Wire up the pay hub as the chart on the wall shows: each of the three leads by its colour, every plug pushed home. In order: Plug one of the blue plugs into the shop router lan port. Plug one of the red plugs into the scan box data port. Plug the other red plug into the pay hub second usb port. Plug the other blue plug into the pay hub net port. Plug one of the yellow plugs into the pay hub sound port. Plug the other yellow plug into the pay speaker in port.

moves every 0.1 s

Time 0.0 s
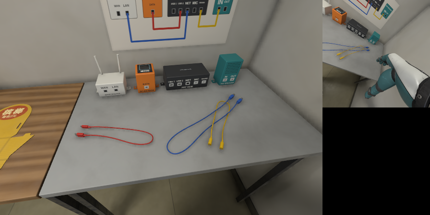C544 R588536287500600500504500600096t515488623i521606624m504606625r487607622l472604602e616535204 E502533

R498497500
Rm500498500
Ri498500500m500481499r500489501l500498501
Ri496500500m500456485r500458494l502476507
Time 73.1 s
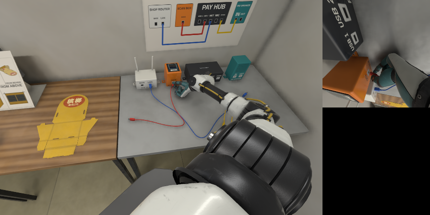C553 R516658413420513559508599490000t516536624i516555625m507544567r490542560l479540554e570599312 E457552

Rt502508497i501492497l500501498
Rm500501497r500501498l500501498
Rt502507498r500501498
hold
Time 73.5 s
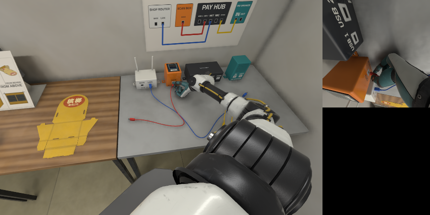C553 R516658413420513559508599490000t516536624i516554625m507545564r490542557l478541552e570599312 E457552

R499498500501499500500t502511497i502488496
R500498500502498500500t502513496i502487495
R501498500502496500500m500500499
R502498500502495500500l500500499
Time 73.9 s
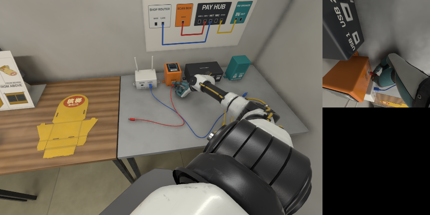C553 R516658413419511557509599492000t516536624i516554625m507545563r490543557l478541552e570599312 E457552

R501498501501494500500r499501499
R501498501501494500500
R501498502500495500500
R501498502500495500500
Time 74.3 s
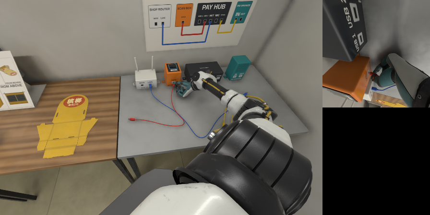C553 R517658414414511551509599494000t516536624i516554625m507545563r489543556l478541551e569598314 E457552

R500498502499495500500
R500497503498496500500
R500497503497496499500
R500497503496496499500
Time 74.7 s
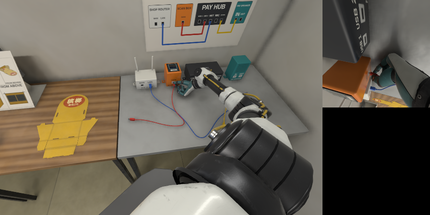C553 R517658414411512545510599492000t515536624i516554625m507545563r489543556l478541551e565598317 E457552

hold
hold
R499498502500500500500
hold
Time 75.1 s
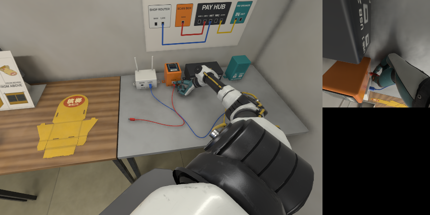C553 R518658414410514542510599489000t514536624i516554625m507545563r489543556l478541551e563598319 E457552

hold
R498497501501501501500
R499497500501501502500
R499497500502500503500t505513496
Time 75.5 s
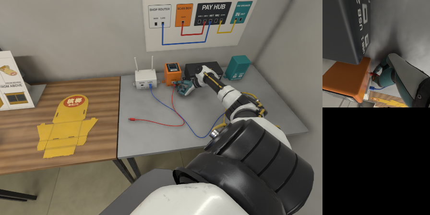C553 R518658414410512542509599490000t515536624i516554625m507545563r489543556l478541551e564598318 E457552

R499498500502500503500
hold
hold
R499497501500500499500
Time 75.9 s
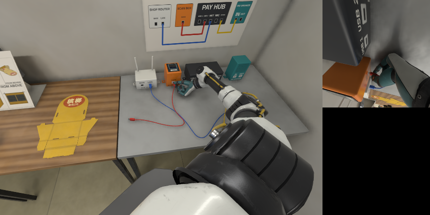C553 R518658414410509542506599491000t515537624i516554625m507545563r489543556l478541551e564598318 E457552

R499497502
hold
R498498503
R498498504500501502500
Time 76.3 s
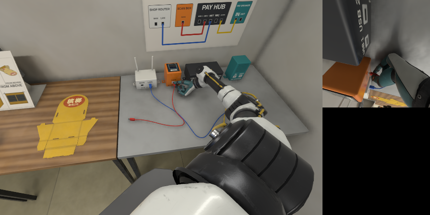C553 R518658415410510542507599491000t515537624i516554625m507545563r489543556l478541551e563599319 E457552

R498498504500501503500
hold
hold
R498497502500500499500t506515495i503483493
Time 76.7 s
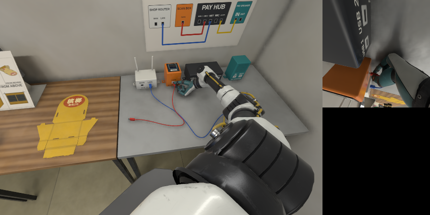C553 R518658415410508542504599491000t514537624i516555625m507545563r489543556l478541551e562599320 E457552

R498496502500500498500t507524490i505475488l501500501
R498496503t507525489i506474487
Ri506473486
R497497503t507525489
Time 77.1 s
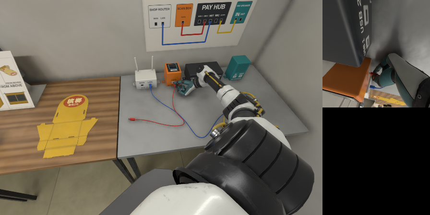C553 R518658415410509542506599490000t515538623i516554625m507545563r489543556l478541551e562599320 E457552

R497496504501501501500
R497496504500501501500
R497496504
R496496504500501499500
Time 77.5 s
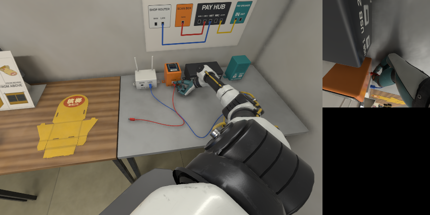C553 R518658415410509542505599490000t515538623i516554625m507545563r489543556l478541551e561599320 E457552

R496496505
hold
hold
R497496504
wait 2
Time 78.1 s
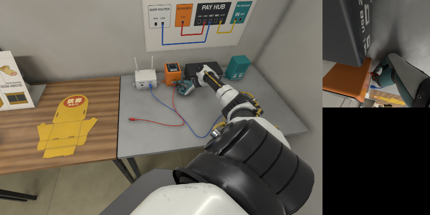C553 R517658416410510542506599489000t514538623i516555625m507545563r489543556l478541551e561599320 E457552

R496495505500500499500t508528486i507469483
R496495506499500499500t508529486i507468482
R495495507498501500500
R495495508498501500500
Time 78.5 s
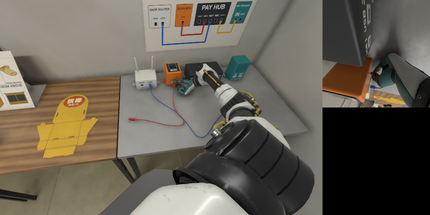C553 R517657416410511541507599487000t515538623i516555625m507545563r489543556l478541551e559599321 E457552

R495495507
R495494507499501500500
Rt505529486
hold
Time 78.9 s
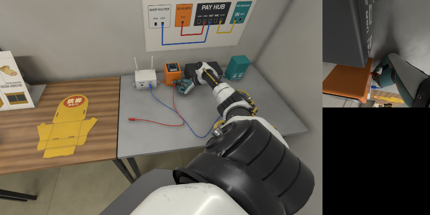C553 R517657417410513541507598484000t513539623i516555626m507545563r489543556l478541551e557599323 E457552

hold
hold
hold
R495494505501500500500
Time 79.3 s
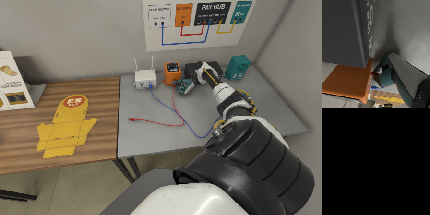C553 R517658417410513541507598484000t511541622i516556626m507545563r489543556l478541551e557599323 E457552

R494494505500500500500
R494494506499501500500
R494494506499501500500
hold
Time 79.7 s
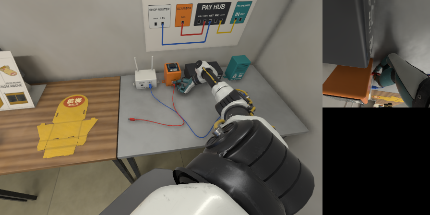C553 R517657417410515541508598481000t510541622i516557626m507545563r489543556l478541551e555598324 E457552

hold
R497496502t506520491i505473487
R499498500501500499500t502507498i501490497
R499497499501500492500t500499500i500501500
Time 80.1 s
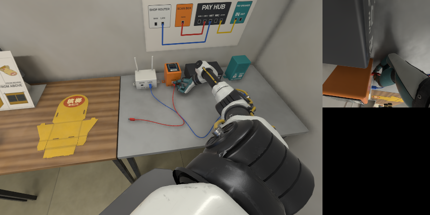C553 R517658417410515541508598481000t510541622i516557626m507545563r489543556l478541551e556598323 E457552

R498496499502500484500t500497500i500503500
R497495499503500480500t500495500i499505500
R497495499503500480500t503493501i499506499m500499505r500498503l500499502
R500495498502501487500t505492502i499504499m500499504r500499503l501498505
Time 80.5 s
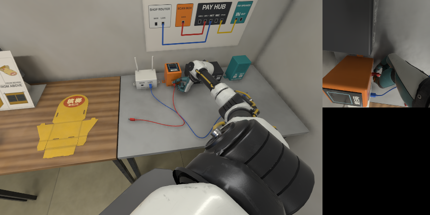C553 R517657417416536541532593484002t510536623i515561626m507545564r489543557l478541552e559600320 E457552

R503495496t504496501i500501499m499499508r500498506l500499504
R508494493502500499500t503498501m499500504r500499503
R510491491503500500500i500499500m499501504r500500502l500500502
R512488488506500501500m500500502r500500502
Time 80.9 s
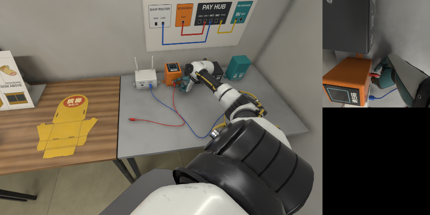C553 R520656415418539543536592486007t515531624i515563625m506544570r490541562l478540556e565598317 E457552

R510486487508500502500m500500502
R508488488507500501500m500500502r500500502l501500502
R505491491505500501500m500500502r500500502
R502494494503499501500m500500502
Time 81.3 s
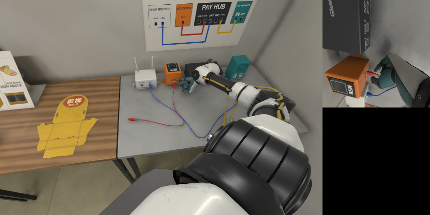C553 R523651411418533546535594495007t515531624i515563625m506544573r490541564l479540558e577588314 E457552

R500496497502499500500l500500501
R500497498501500500500r500499501
hold
hold
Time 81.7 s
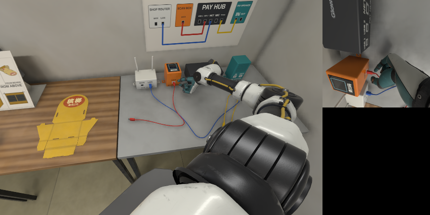C553 R524651410417532546534594497007t515531624i515562625m506544574r490541565l478540559e579585314 E457552

R499498499r500500501
hold
hold
R496497496502496499500t500495500i500505500l501499501
R492495492504492497500
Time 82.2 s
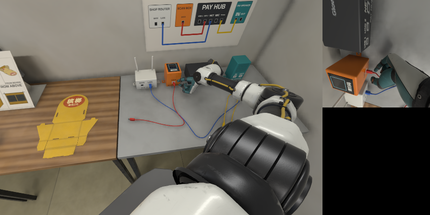C553 R523650409416532544535594499010t515529624i515564625m506544574r490540566l479539560e579585314 E457552

R486493486506485495500
R481491481509480493500
R477491478511476493500
R474491476513474493500
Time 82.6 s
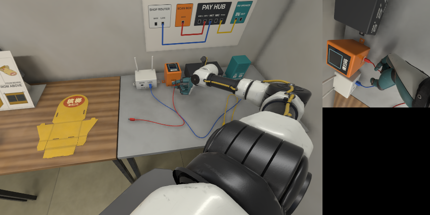C553 R515648401409536523541589523014t515526624i515567625m506544574r490540566l479539560e581580314 E457552

R474491476514474493500
R474491476515475493500
R473492475516476494500
R472493474517476494500
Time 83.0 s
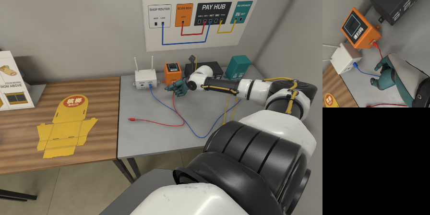C553 R504645391409542499535576555014t515526624i515567625m506544574r490540566l479539560e583577314 E457552

R472494473518476494500
R471494473518477495500
R470495472519478495500
R470496471520479494500
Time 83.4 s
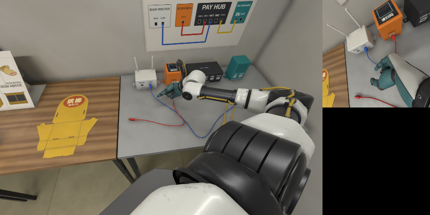C553 R493644379417552483518556581014t515526624i515567625m506544574r490540566l479539560e583583311 E457552

R470497470521481494500
R468498470522481494500
R468499469523482493500
R468500469524484493500
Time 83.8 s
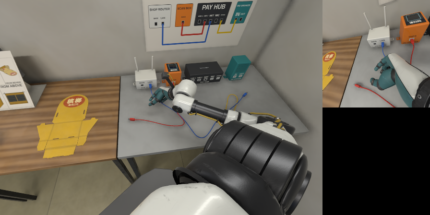C553 R482644369426565480501530595014t515526624i515567625m506544574r490540566l479539560e578602300 E457552

R467501467525486492500
R466502466525487491500
R466503467524489491500
R469505469522491491500
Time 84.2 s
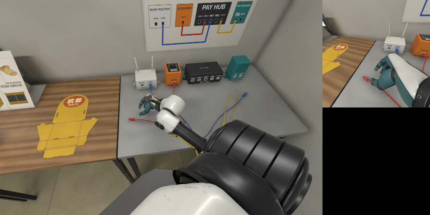C553 R468646355439579495483493598014t515526624i515567625m506544574r490540566l479539560e558626278 E457552

R476504476517493492500
R485502484511496494500
R492500492506498497500
R496500496
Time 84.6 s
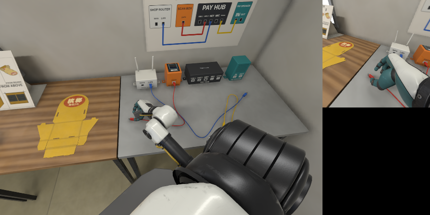C553 R463647350445584504477480595014t515526624i515567625m506544574r490540566l479539560e542633263 E457552

hold
R498500499
hold
hold
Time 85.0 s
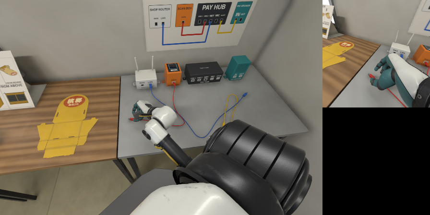C553 R463648349445584504477481595014t515526624i515567625m506544574r490540566l479539560e540633261 E457552

hold
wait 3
R500500500
hold
hold
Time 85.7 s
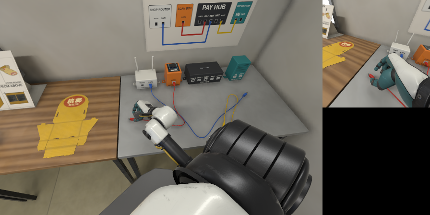C553 R463648350445584504477481595014t515526624i515567625m506544574r490540566l479539560e541633262 E457552

hold
R497503502
R495508505
R493516509501501500500
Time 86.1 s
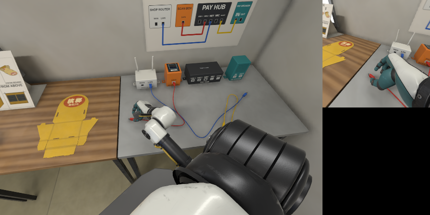C553 R462650351445583504477481595014t515526624i515567625m506544574r490540566l479539560e540633262 E457552

R492522512
R493522510500501500500
R495519508500501500500
R497515504
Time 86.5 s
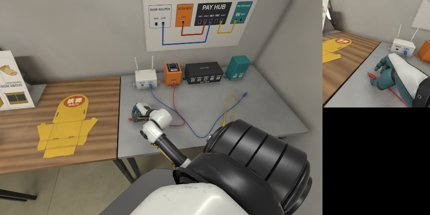C553 R460659355445583505478480596014t515526624i515567625m506544574r490540566l479539560e537634264 E457552

R499512500
R499508499
R499504499
R500502499
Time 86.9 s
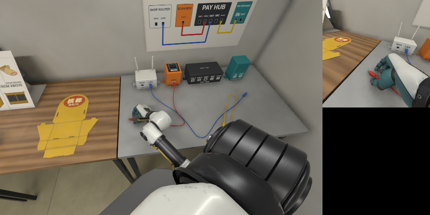C553 R459662355445583505478480596014t515527624i515567625m506544574r490540566l479539560e536634264 E457552

Rt500504500i500496500
hold
Rt499504500i500496500
Rt499503500i500495500
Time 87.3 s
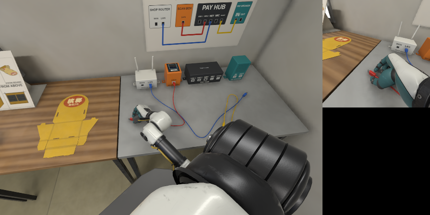C553 R460662355445583505478480596008t517531624i516563625m506544574r490540566l479539560e536634263 E457552

Rt499503500
Rt498503500i500495500
Rt498503500i500495500
Rt498503500i500495500
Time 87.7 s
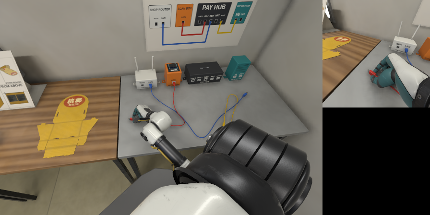C553 R460663355445583505478480596002t517534624i516558626m506544574r490540566l479539560e536634263 E457552

Rt499503500i501495500
Rt499501500i501498499
Rt499505498i501494497m500500499r500500498l500501499
Rt499509497i501490496m500500497r500500497l500500497
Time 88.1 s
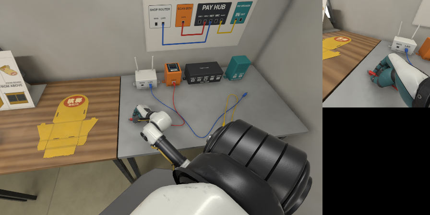C553 R460663355445583505478480596000t516535624i516556625m506544574r490540566l479539559e536634263 E457552

Rl501500497
R499499499t500509497m500500497r500500497l501500497
Rm500500497r500500497l501501497
Rt500507498i501494498m500500497
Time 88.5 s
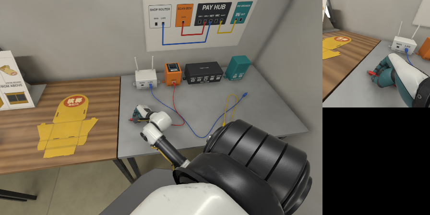C553 R460663355445583505478480596000t516535624i516555625m506544570r490540562l479540555e536634263 E457552

R499499499t500504499i501496499m500500497r500500497l500500498
Rt500502499i500497499m500500497l500501498
Rr500501498
Rm500500499l500501500
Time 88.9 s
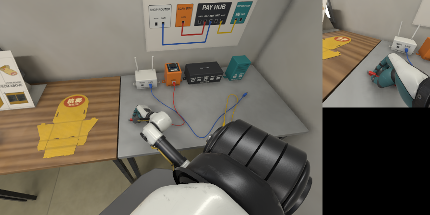C553 R460663355445583505478480596000t516535624i516556625m506544567r490541559l479541553e536634263 E457552

Rm500500501r500501500l500500501
hold
R499498499
R499496499
R499491499
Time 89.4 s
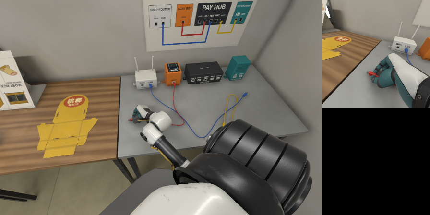C553 R460662355445583505478480596000t516534624i516556625m506544568r490541560l478541554e536634263 E457552

R499484500
R498479501498502501500t501504499i500497499r500500501
R496476503494505502500
R491477506489508503500
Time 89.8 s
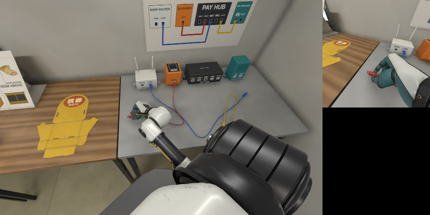C553 R459654356444583503483485597000t516535624i516556625m506544568r490541560l478541554e535634264 E457552

R487480509484512504500
R485487510481515505500
R484491511480518506500
R484493511480519506500t502503500
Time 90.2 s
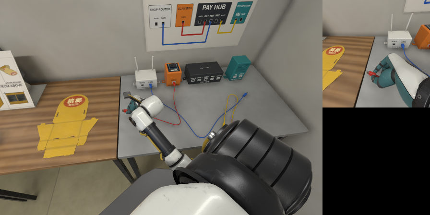C553 R453649360437577495506511599000t516535624i516556625m506544568r490541560l478541554e525635272 E457552

R483494511480519505500t502504500
R484497511480519504500
R484499510480520504500
R484501510481520504500
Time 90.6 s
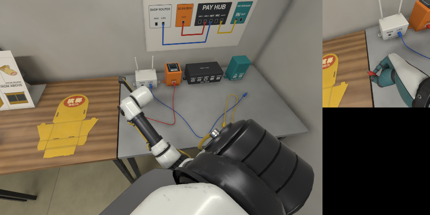C553 R446648364429570493530540587000t517535624i516556625m506544568r490541560l478541554e513633279 E457552

R483503510482520504500
R483505509483520503500t501503499
R485507509483520501500
R487506507486517500500
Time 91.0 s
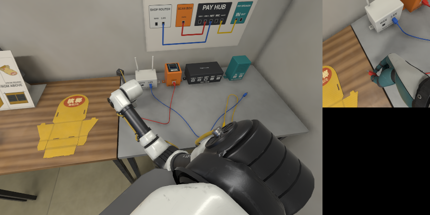C553 R440651369425566496550560563000t517535624i516556625m506544568r490541560l478541554e502629286 E457552

R491504505491512500500t501504499
R495502502495507500500
hold
hold
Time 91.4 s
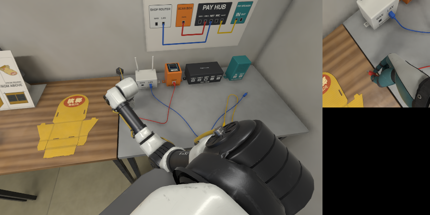C553 R438652370425566499555564554000t517535624i516556625m506544568r490541560l478541554e499627289 E457552

hold
hold
hold
R500498498
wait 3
B500498497
B502493488
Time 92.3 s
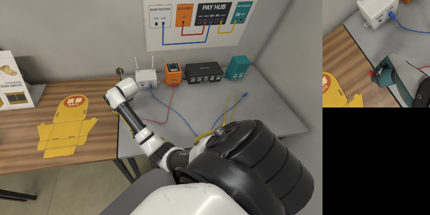C553 R438652370425566499555564554000t517535624i516556625m506544568r490541560l478541554e499627289 E457552

B503486474
R501499501500500501500 B505479460
B506472448
B506467438
